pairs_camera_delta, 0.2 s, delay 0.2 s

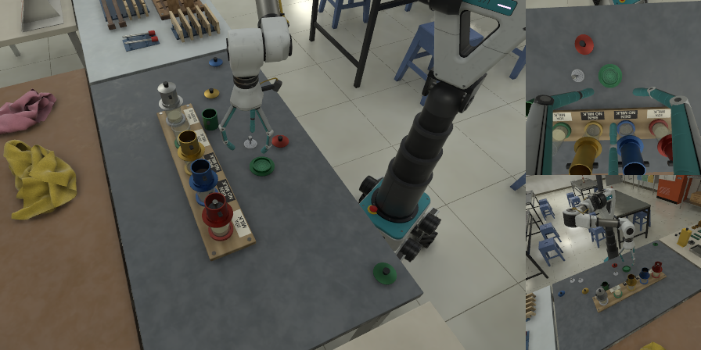R -38 -94 989, 1 62 78, -15 77 -62, 86, tips 0 -49 200, 43 25 199, -42 25 199. Base. Camera 860, -2 -62 -78

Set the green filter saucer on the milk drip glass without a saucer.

position x=+34 y=+40 z=+89 rotation rx=+0.1 ry=+0.3 rz=-0.3 grip=+1 thumb thumb_x=+0 thumb_y=+0 thumb_z=+0 index index_x=+0 index_y=+0 index_z=+0 middle middle_x=+0 middle_y=+0 middle_z=+0 | base forward=+0 left=+0 turn_left=+0.0
